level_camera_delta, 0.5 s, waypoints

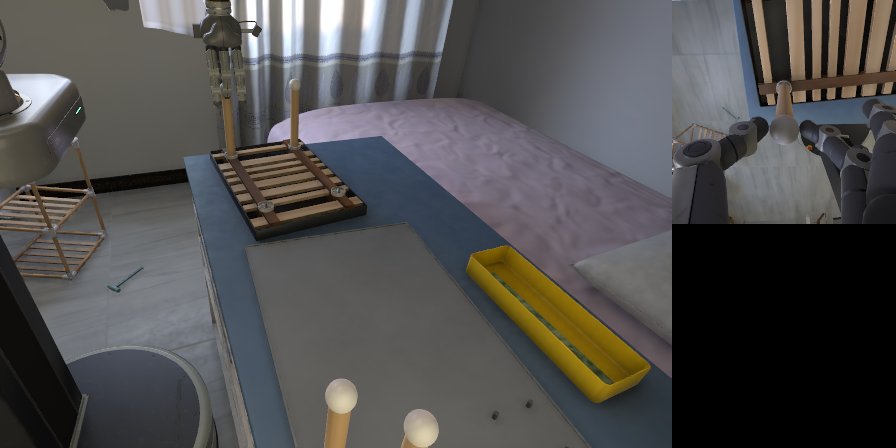R -272 344 1098, 0 100 0, 32 0 -95, 35, tips 0 -30 176, 30 95 176, 0 28 178, -30 96 175. Base. Camera 1366, 4 57 82, 100 -7 0

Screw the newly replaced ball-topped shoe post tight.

R500500499500374501506t500497500i500529482m500503500r500527483 B500500500
